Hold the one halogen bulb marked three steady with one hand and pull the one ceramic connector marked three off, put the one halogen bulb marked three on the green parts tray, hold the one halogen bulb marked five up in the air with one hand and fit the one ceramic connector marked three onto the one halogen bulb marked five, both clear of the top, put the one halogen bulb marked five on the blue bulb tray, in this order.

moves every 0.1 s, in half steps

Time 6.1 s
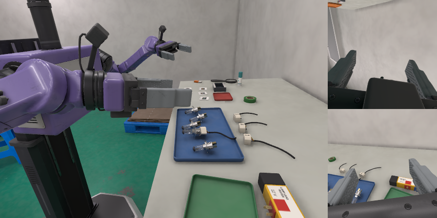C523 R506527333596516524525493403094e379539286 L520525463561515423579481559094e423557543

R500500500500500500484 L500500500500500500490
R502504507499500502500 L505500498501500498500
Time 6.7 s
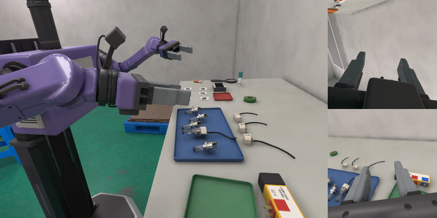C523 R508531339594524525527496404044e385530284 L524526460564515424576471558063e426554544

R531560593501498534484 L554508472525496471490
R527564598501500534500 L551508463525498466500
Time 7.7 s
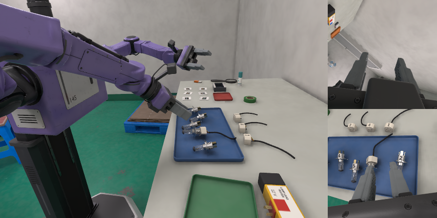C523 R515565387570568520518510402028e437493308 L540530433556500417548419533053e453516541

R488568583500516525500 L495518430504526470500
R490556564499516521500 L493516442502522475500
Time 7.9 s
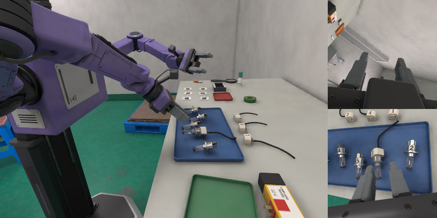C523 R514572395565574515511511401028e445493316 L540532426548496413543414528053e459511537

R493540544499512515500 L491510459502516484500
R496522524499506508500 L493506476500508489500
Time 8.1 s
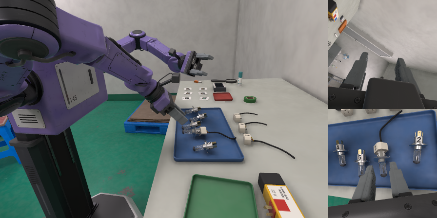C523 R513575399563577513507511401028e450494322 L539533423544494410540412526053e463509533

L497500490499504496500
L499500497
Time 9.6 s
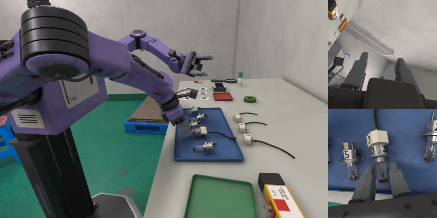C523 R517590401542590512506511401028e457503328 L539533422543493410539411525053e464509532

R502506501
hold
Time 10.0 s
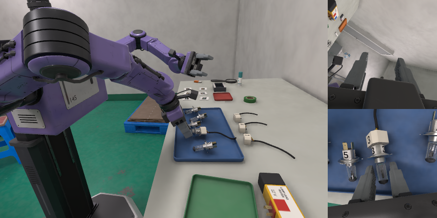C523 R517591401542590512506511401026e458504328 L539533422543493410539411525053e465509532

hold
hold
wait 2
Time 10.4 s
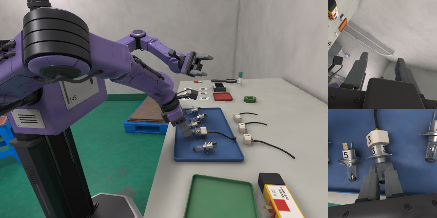C523 R517591401542590512506511401015e458504328 L539533422543493410539411525053e465509532

hold
R498494499
R496484499
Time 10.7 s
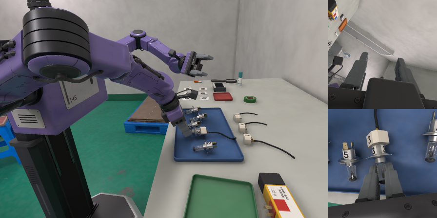C523 R517591401542590512506511401015e458504328 L539533422543493410539411525053e465509532

R492466497 L498502493499502496500
R491452497503500499500 L495506485500506494500
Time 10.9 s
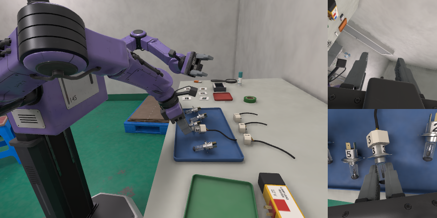C523 R516587401542590513506511401015e457502327 L539533421542492410538411525053e465509532

R491444495507500498500 L491512471500514487500
R494444492513500498500 L489518460500520481500
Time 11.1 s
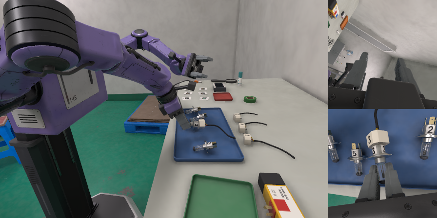C523 R515581400543589515506514401015e455500325 L538535419537491408535409523053e467509530

R500452489522498497500 L485524452500526475500
R504458489531498496500 L484530450499528472500
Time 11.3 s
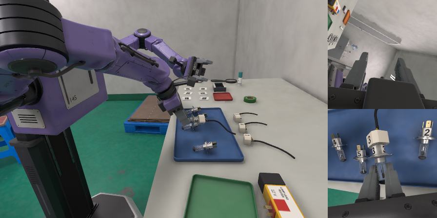C523 R515577399543587522507521403015e452500321 L537537414528488405529406520053e471508526

R507462487537498496500 L484534454500528470500
R508462488540498495500 L484538461502528471500
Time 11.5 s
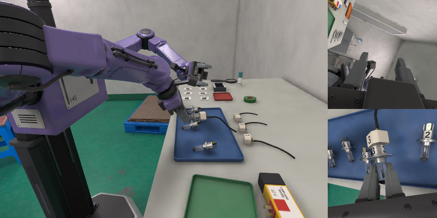C523 R516573398544583533508533406015e449503314 L535540410518485403521404518053e476509521

R508464488540498495500 L487542470502528471500
R508462488541498493500 L490544480504528472500e539514448
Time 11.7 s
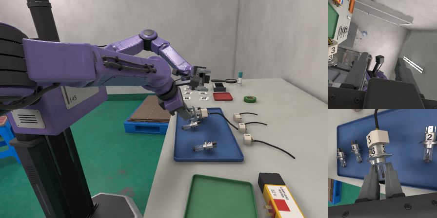C523 R517570397545578544509545411015e445506308 L534544407507485401514402516053e480510517

R507462486541498493500 L498548489504526470500e536512447
R507462486540498495500 L503552492506526470500e532518450
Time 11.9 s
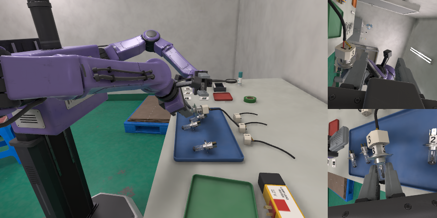C523 R517566396547570554511556418015e441511303 L534549406497486401505401514053e484512512

R507462486538498494500 L506550489508522471500
R507466487535498495500 L508544484509518475500
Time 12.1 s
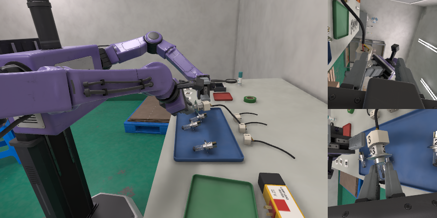C523 R518563395547564560512563423015e438515299 L534553405491489401499401512053e487514507

R505474491527500497500 L507532481507512481500
R505482493518500498500 L504520482504508489500
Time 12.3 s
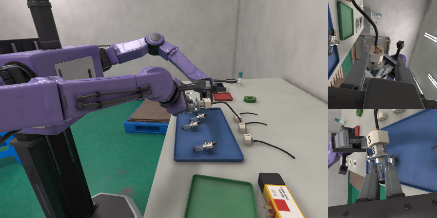C523 R519560393548557567513571431015e435518296 L535557403485492402491401509053e489515503

L501508490
R501496498
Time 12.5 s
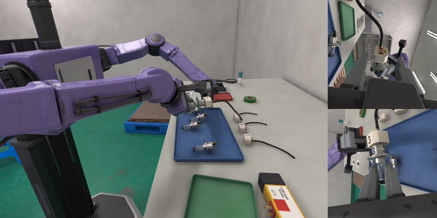C523 R519559393548555568513573433015e434520296 L535557402483493402490401509053e489516501

hold
hold
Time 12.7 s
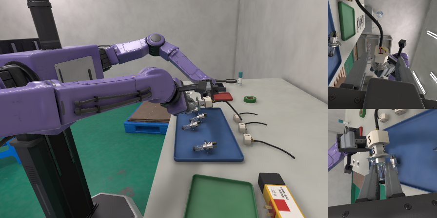C523 R519559393548555568513573433015e434520295 L535557402483493402490401509053e489516501

L498500487502500501500
L498500474
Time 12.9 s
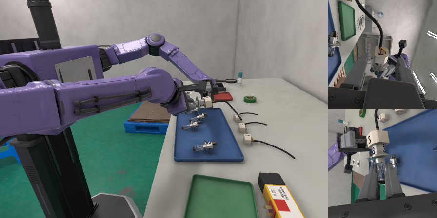C523 R519559393548555568513573433015e434520295 L535557401483493402491401508053e490516501

L496498458504500501500
L493498453
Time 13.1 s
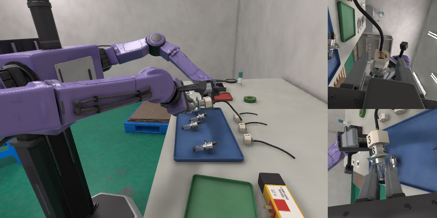C523 R519560393548555568513573433015e434520296 L535557397483494402491401507053e490516499

L494498458
L495500471
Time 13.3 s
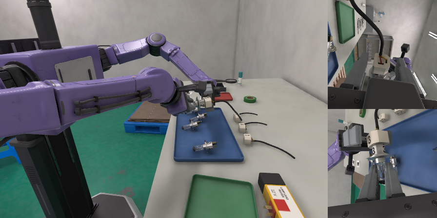C523 R519560393548555568513573433015e434520295 L534557393483495402491401507053e491516496

L497500484
hold
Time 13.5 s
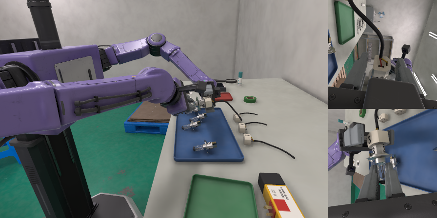C523 R519560393548555568513573433015e434520295 L534557392483495402491401507053e491516495

hold
L500498500500500500460
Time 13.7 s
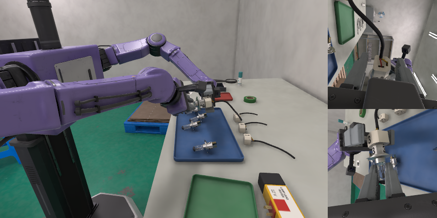C523 R519560393548555568513573433015e434520296 L534557392484495402491401507053e491516495

L500498500501500498460
L500498500501500498460
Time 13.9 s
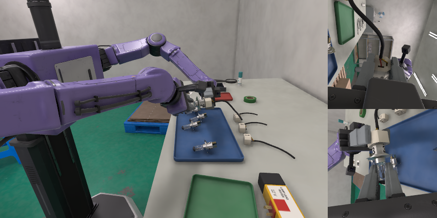C523 R519559393548555568513573433015e434520296 L534557392483495402491401507030e491516495

hold
hold
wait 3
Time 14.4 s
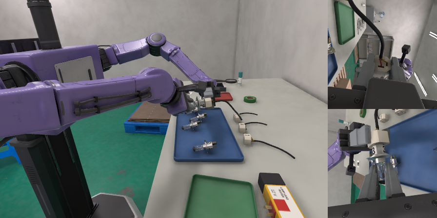C523 R519559393548555569513573433015e434520295 L534557392484495401491401507030e491516495

L508500503497484501500
L513500505497474501500
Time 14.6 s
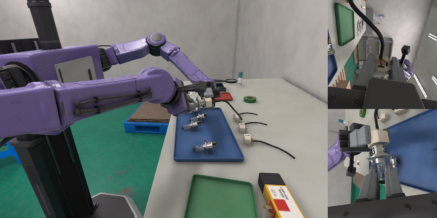C523 R519560393548555569513573433015e434520295 L534557391488494401491401507030e491516496

L516498503499488502500
L516496502503514499500
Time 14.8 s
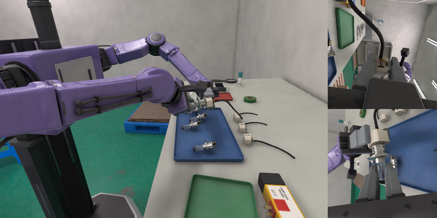C523 R519559393549555568513573433015e435520296 L535557392490494401491401507030e491516498

L515498499503532499500
L513500498503534497500
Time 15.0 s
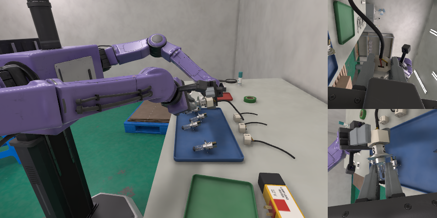C523 R520559393549554568513573432015e435519296 L535557391477495403491401507030e492517493

L512500502502508501500
L510498508499480502500
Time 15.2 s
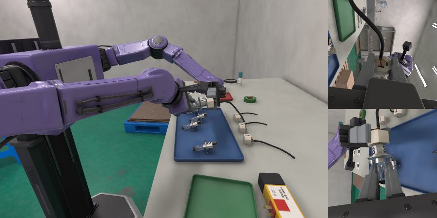C523 R520560393549554568512573433015e435519296 L536557391473496404491401507030e493519490

L511496510497460503500e485476548
L511496510497460503500
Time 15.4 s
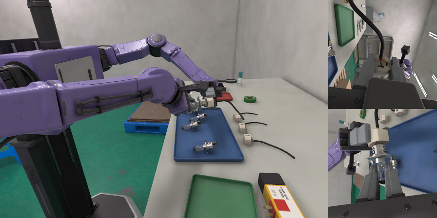C523 R520559393549554568513573433015e435520296 L536557392487494401490401507030e492517494

L513498505499484502500
L512498502503514499500
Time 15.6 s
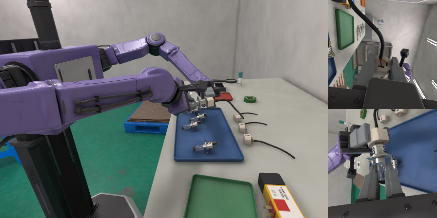C523 R520559393549554568513573433015e435520296 L536557392489494401491401507030e491515497

L513500500503532499500
L511500500503534497500
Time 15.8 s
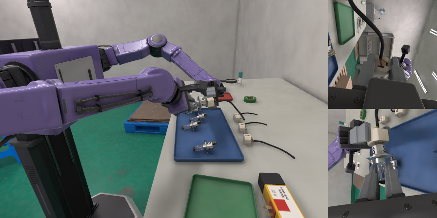C523 R520559393549554568513573433015e435519296 L536557391477495403491401507030e492517492

L509500503500508500500
L511498506499478502500
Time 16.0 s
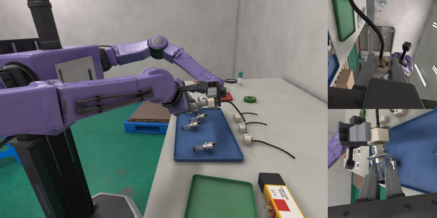C523 R520560393549555568513573433015e435519296 L536557391475495403491401507030e493519489

L511496510497460503500
L511496510497460503500
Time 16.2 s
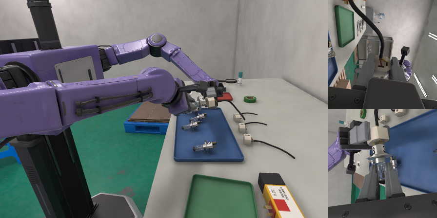C523 R520559393549554568513573433015e435520296 L537557392488494401491401507030e492517494

L511498506499486502500
L508500501503512499500
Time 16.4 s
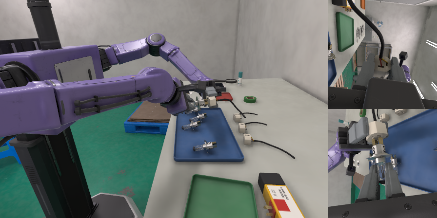C523 R519559393548555568513573433015e434520296 L538556392491494401491401507030e491516497

L503502497503520499500
hold
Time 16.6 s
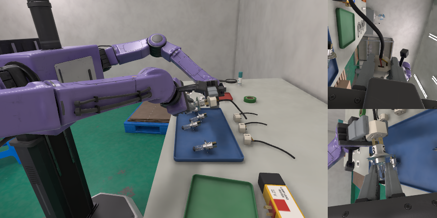C523 R519560393548555568513573433015e434520295 L538557392484495401491401506030e492517494

L498500499
hold
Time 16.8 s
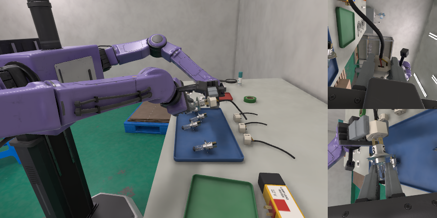C523 R519560393548555568513573433015e434520295 L538557392484495401491401507030e492517494

hold
hold
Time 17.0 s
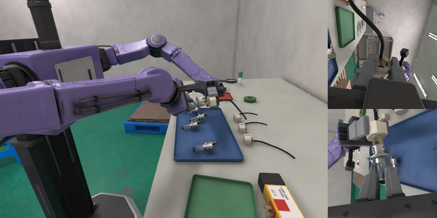C523 R519559393548555568513573433015e434520296 L538557392484495401491401507030e492517494

R496500499 L502500501
R493502495498498499500 L504500501501502498500
